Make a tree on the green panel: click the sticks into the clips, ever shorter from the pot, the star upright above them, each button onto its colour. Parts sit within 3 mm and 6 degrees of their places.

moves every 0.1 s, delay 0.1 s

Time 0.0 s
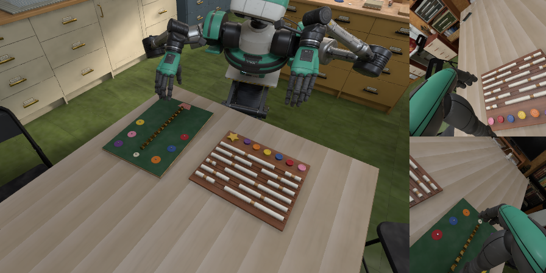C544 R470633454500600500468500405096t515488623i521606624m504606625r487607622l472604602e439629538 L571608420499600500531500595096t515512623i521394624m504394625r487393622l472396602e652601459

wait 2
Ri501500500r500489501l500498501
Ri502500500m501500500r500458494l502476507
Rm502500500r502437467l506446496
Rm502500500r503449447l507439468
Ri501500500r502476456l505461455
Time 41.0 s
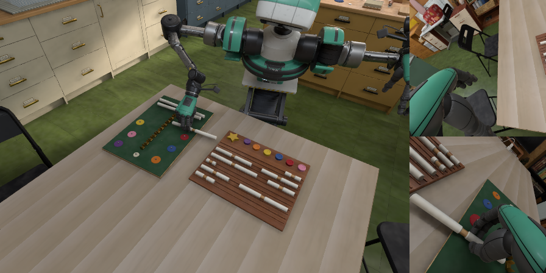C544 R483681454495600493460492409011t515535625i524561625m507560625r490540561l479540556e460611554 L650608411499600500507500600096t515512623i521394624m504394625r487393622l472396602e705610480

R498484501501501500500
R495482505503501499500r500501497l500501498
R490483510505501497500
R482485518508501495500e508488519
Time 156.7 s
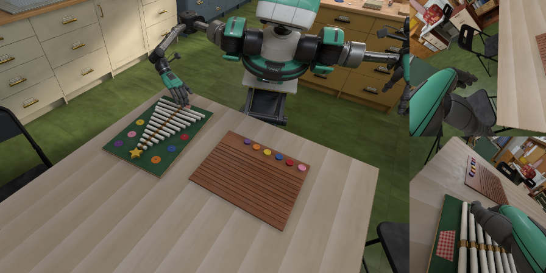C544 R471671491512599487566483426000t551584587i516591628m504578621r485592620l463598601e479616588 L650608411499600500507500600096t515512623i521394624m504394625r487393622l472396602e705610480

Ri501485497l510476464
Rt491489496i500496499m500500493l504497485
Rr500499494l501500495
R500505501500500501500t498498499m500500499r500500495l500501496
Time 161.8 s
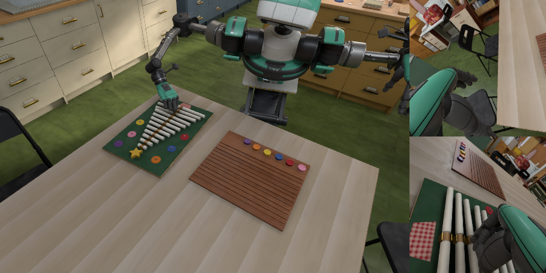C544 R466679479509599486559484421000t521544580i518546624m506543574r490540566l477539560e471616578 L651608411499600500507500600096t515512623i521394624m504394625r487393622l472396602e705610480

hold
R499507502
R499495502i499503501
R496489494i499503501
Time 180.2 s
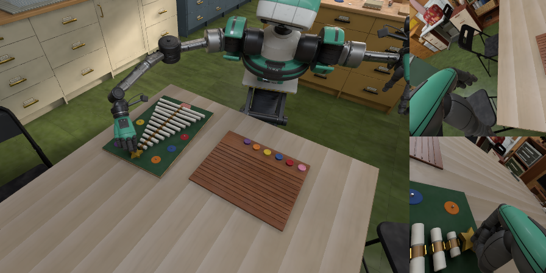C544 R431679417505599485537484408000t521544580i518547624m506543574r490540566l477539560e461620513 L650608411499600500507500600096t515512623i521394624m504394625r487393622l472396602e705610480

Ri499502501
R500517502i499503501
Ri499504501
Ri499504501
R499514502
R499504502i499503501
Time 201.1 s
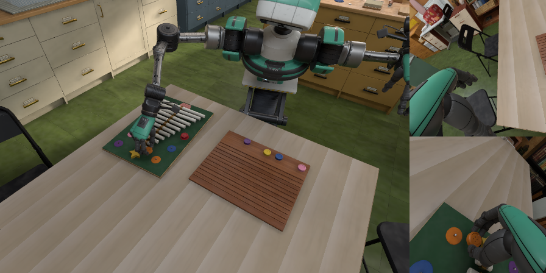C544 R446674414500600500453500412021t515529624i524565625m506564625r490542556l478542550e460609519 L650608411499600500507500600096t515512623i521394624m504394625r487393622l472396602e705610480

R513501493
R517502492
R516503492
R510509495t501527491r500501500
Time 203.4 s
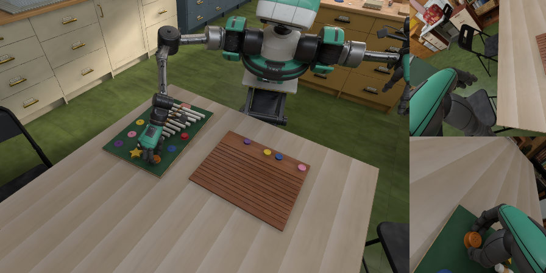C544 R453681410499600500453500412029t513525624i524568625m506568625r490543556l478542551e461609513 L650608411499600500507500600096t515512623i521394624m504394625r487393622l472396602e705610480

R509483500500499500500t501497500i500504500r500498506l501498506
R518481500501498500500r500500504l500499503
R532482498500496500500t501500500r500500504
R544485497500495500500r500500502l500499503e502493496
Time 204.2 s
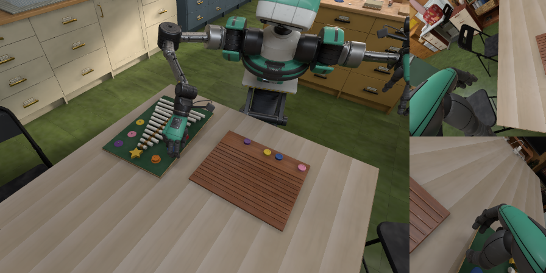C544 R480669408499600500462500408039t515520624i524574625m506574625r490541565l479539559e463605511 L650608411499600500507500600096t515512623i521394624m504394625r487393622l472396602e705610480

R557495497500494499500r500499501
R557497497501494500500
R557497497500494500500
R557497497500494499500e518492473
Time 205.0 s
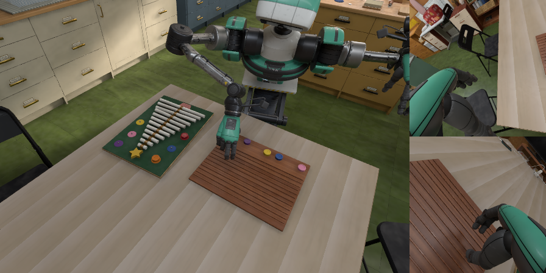C544 R529667405499600500478500402039t515520624i524574625m506574625r490540566l479539560e475599491 L650608411499600500507500600096t515512623i521394624m504394625r487393622l472396602e705610480

R557500497500494499500e529497473
R557500498500494500500e533497473
R556502497500494500500e535500474
R557502497500494500500e536503476
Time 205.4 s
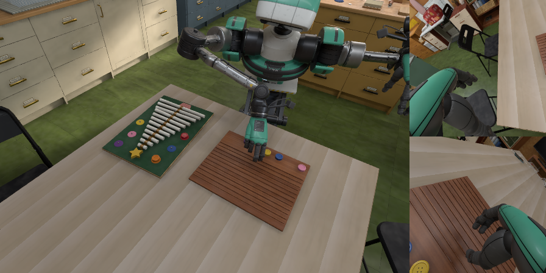C544 R553667403499600500487500401039t515520624i524574625m506574625r490540566l479539560e488597479 L650608411499600500507500600096t515512623i521394624m504394625r487393622l472396602e705610480

R557503497500495499500e538504478
R556504497500495499500e540505480
R554506497499494500500e539507483
R552506497499494500500e539508486
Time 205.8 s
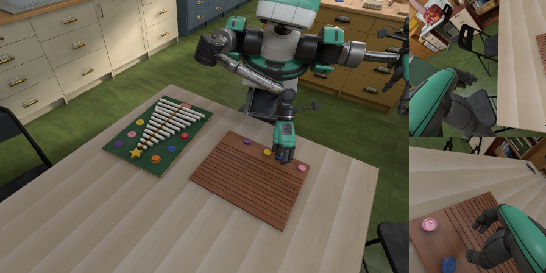C544 R577668402500600501494501400039t515520624i524574625m506574625r490540566l479539560e505599469 L650608411499600500507500600096t515512623i521394624m504394625r487393622l472396602e705610480

R544508498500495499500e532509490
R533508498500495499500e525508493
R521509500499496499500
R511507500499497500500
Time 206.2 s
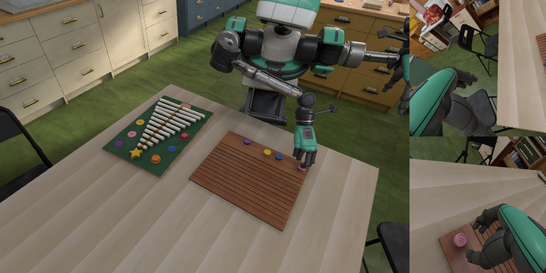C544 R594672401500600501502501400039t515520624i524574625m506574625r490540566l479539560e519602464 L650609411499600500507500600096t515512623i521394624m504394625r487393622l472396602e705610480

R504504500
hold
hold
hold
R499508499
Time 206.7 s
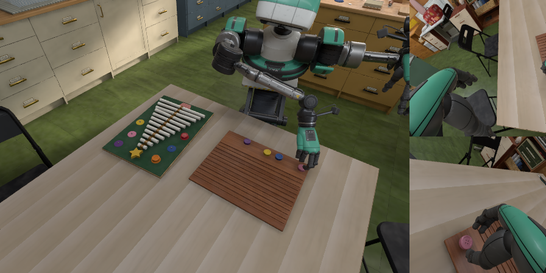C544 R596674401500600500504500400039t515520624i524574625m506574625r490540566l479539560e521604464 L650608411499600500507500600096t515512623i521394624m504394625r487393622l472396602e705610480

R499516498500500499500e499514498
R500519498e498521498
R500516499e499517499
R500513500
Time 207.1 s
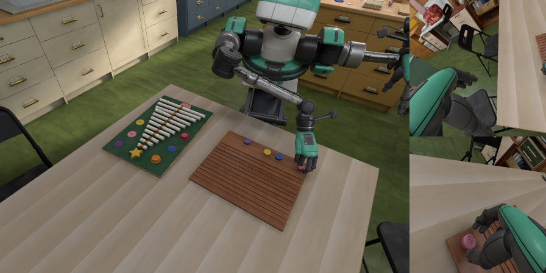C544 R596679400500600500504500400039t515520624i524574625m506574625r490540566l479539560e521609463 L650608411499600500507500600096t515512623i521394624m504394625r487393622l472396602e705610480

R500510501
hold
Rm501500501
hold
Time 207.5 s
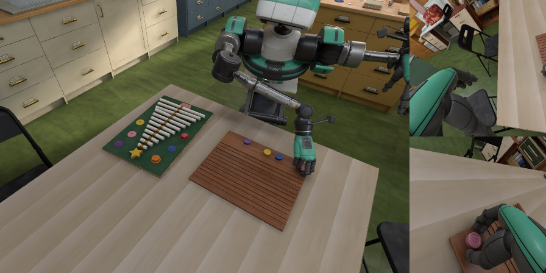C544 R596683400500600500504500400039t515520624i524574625m506574625r490540566l479539560e521612463 L650608411499600500507500600096t515512623i521394624m504394625r487393622l472396602e705610480

hold
R500500500t500505500i500496500m500495500
R500499501
R500498501t500505500i500496500m500495500
Rt500505500i500496500m500495500
R500499500t500504500i500496500m500495500
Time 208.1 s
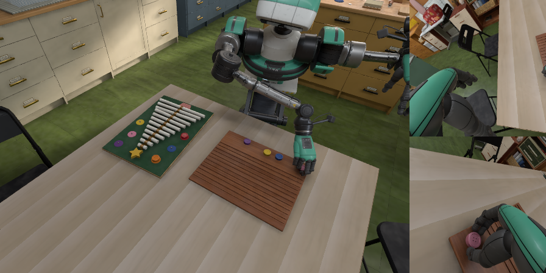C544 R596683400500600500504500400030t515524624i524570625m506569625r490540566l479539560e521612463 L650608411499600500507500600096t515512623i521394624m504394625r487393622l472396602e705610480

Rt500504500i500496500m500495500
Rt500501500i499500500m500499500
R500499500t501512497i499496499m500496498r500500499l500500499
R500497500t502522493i499491497m499491496r500500497l501500497
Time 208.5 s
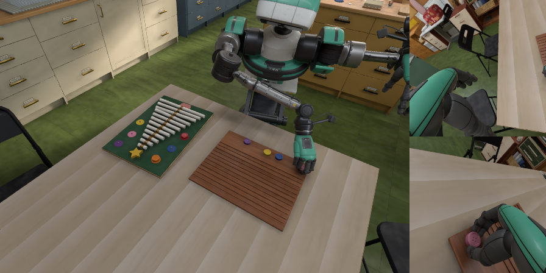C544 R596683400500600500504500400025t515526625i524567625m506565626r490540566l479539560e521612463 L650608411499600500507500600096t515512623i521394624m504394625r487393622l472396602e705610480

R500493500t502529489i499486496m499487494
R500489500t502527490r500500497l501501497
R498485501i498485496m500486495r500500497l501500497
R491483503500501500500l500500498
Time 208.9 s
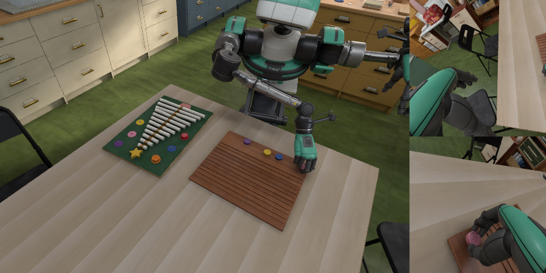C544 R596680400500600500504500400021t516530624i524567625m506565625r490540563l479539557e521611463 L650608411499600500507500600096t515512623i521394624m504394625r487393622l472396602e705610480

R482482505500502500500r500500497l500500498
R469484508500503500500e471486508
R458487511500504500500t502527490r500500497l500501498e463486512
R451489513500504500500e458488516
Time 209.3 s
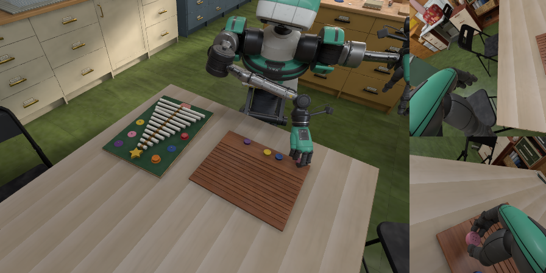C544 R588673402501600500501500400021t516529624i524566625m506564625r491540560l479539554e513606465 L650608411499600500507500600096t515512623i521394624m504394625r487393622l472396602e705610480

R447491515500504500500e456491520
R446494515501505501500r499501499l500501499e457492523
R446494514501505501500
R446495514501504500500
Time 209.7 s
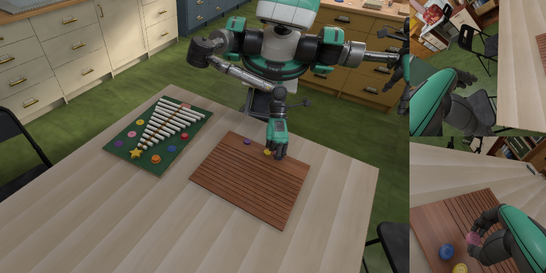C544 R567669408501600499495499400021t516529624i524566625m506564625r490540558l479540552e495602473 L650608411499600500507500600096t515512623i521394624m504394625r487393622l472396602e705610480

R445496515501504500500r500501499l500501499e461498533
R445497515501504501500e463498536
R446497515500504501500e467501537
R446498514500505500500r500502499e470502539
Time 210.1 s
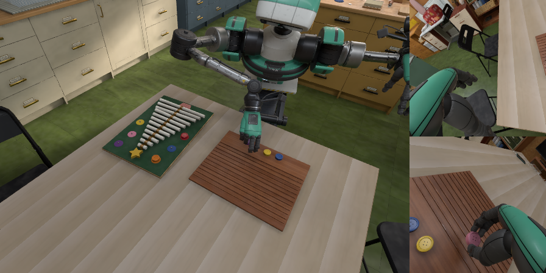C544 R544667414501600500489500401021t516529624i524566625m506564625r490542557l478542551e478601487 L650608411499600500507500600096t515512623i521394624m504394625r487393622l472396602e705610480

R446498514501505500500
R446497514501504500500
R446499515500504501500
R446499514500504501500
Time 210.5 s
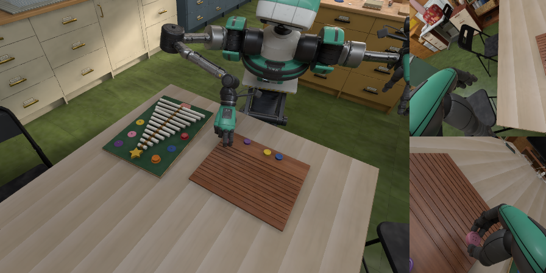C544 R521667420501600500482500402021t516529624i524566625m506564625r490543556l478542551e465603505 L650608411499600500507500600096t515512623i521394624m504394625r487393622l472396602e705610480

R446499514500504500500
R447499514500505500500e489508541
R447500514500505500500e493508538
R446500514500504501500e495509537
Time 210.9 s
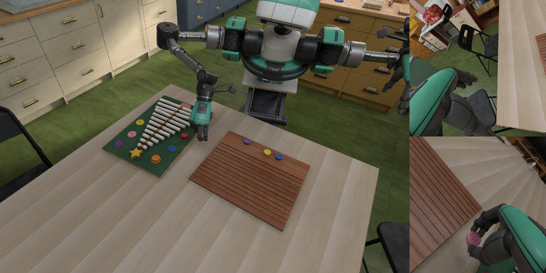C544 R498667427501600500476500403021t515529624i525566625m506564625r490543556l478542551e459608523 L650608411499600500507500600096t515512623i521394624m504394625r487393622l472396602e705610480

R446499514500504501500
R446500514501505500500
R446501514501505500500
R446501514500504501500
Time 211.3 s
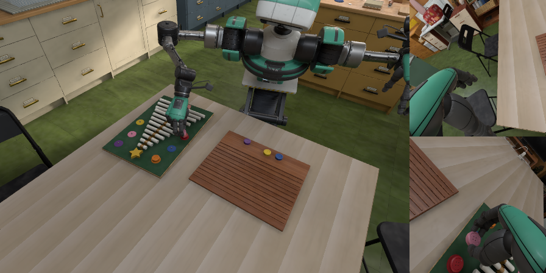C544 R475667433500600500470500405021t515529624i525566625m506564625r490543556l478542551e457612538 L650608411499600500507500600096t515512623i521394624m504394625r487393622l472396602e705610480

R446502514500504501500
R446502514500504500500
R446502514500505500500
R446504515500505501500
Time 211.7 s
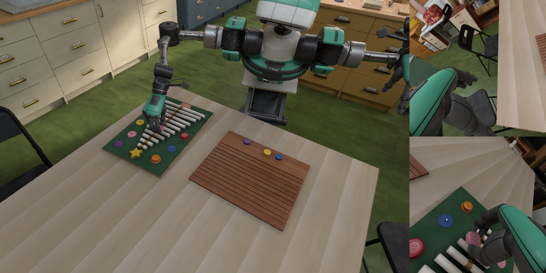C544 R452668439500600500464500407021t515529624i525566625m506564625r490543556l478542551e458616546 L650608411499600500507500600096t515512623i521394624m504394625r487393622l472396602e705610480

R447504514499504501500
R448505514499504500500
R451506513500505500500
R458507511500505501500
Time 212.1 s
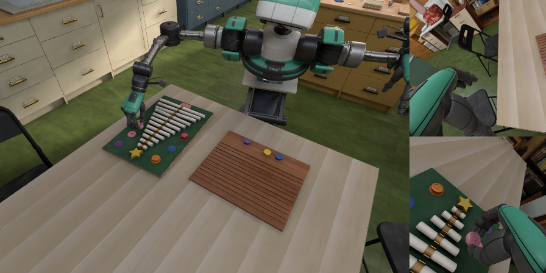C544 R430670445501600500458500409021t515529624i525566625m506564625r490543556l478542551e459617549 L650608411499600500507500600096t515512623i521394624m504394625r487393622l472396602e705610480

R468507508500504501500
R480507505500503501500
R489507503
R495504502
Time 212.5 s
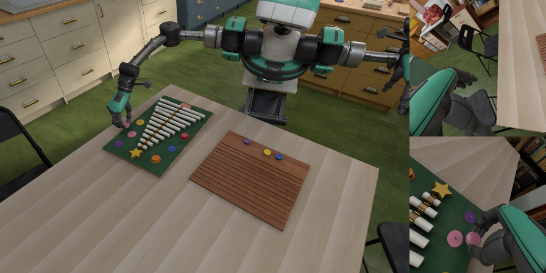C544 R415673449500600500453500412021t515529624i525566625m506564625r490543556l478542551e458616548 L650608411499600500507500600096t515512623i521394624m504394625r487393622l472396602e705610480

hold
Rt503526490i497485495m500487494
hold
Rt502523492i497487496m500489495
